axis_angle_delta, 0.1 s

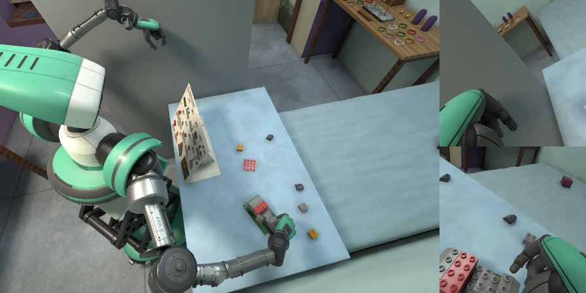R 212 -647 808, 16 30 -94, 90 -43 2, 25, tips 15 19 124, 15 74 125, 7 44 65, -10 42 57, -22 41 52. L 559 146 1151, 11 -4 -99, -86 50 -11, 14, tips 15 -27 124, 15 -67 125, 7 -43 74, -10 -40 66, -21 -39 60. Base. Camera -54 -570 1697, 44 29 -85, 52 -86 -3

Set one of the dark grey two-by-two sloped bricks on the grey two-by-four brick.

right position: 1.8 -1.4 2.8; rotation: -0.70 0.41 -0.59 3.8; gripper: 3.9; thumb: 0.0 -1.0 0.0; index: 0.0 1.0 0.0; middle: 0.0 0.0 0.6; ring: 0.0 -0.1 0.5; little: 0.1 -0.1 0.4
left position: 0.0 0.0 0.0; gripper: 1.4; thumb: 0.0 0.0 0.0; index: 0.0 0.0 0.0; middle: 0.0 0.0 0.0; ring: 0.0 0.0 -0.1; little: 0.0 0.0 0.0
base: 0.0 0.0 0.0
